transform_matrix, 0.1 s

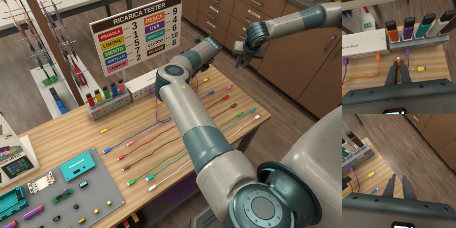R 595 -350 141, 28 -28 -92, -71 -71 0, 24. L 734 -156 60, 38 1 -92, 1 -100 -1, 11. Base. Camera 90 423 876, 49 -35 -80, -57 -82 1
right matrix: 0.649 -0.708 0.278 0.595 -0.651 -0.706 -0.278 -0.350 0.393 -0.001 -0.920 0.141; gripper: 0.024
left matrix: 0.924 0.011 0.383 0.734 0.007 -1.000 0.012 -0.156 0.383 -0.008 -0.924 0.060; gripper: 0.011
base: 0.000 0.000 0.000

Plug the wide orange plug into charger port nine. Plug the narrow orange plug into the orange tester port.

right matrix: 0.649 -0.708 0.278 0.595 -0.651 -0.707 -0.277 -0.350 0.393 -0.001 -0.920 0.141
left matrix: 0.919 0.010 0.394 0.753 0.007 -1.000 0.008 -0.157 0.394 -0.004 -0.919 0.052; gripper: 0.000
